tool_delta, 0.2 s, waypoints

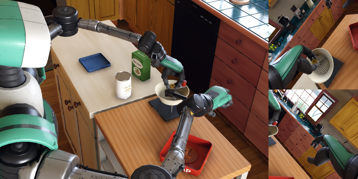R 288 751 885, 38 87 31, 59 -49 65, 43, tips 15 18 125, 24 75 125, 7 75 125, -10 40 66, -22 40 59. L 153 806 1080, 0 100 2, -100 0 -8, 14, tips 16 -32 124, 24 -61 125, 6 -61 125, -10 -41 57, -21 -41 51. Base. Camera 922, 0 61 79, 100 0 0

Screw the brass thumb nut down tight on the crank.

R499500500500500500499t500500500r500500500l500500500 L500500501501501545486t499488496i499506498m500506498r499498499l500500500 B500500500
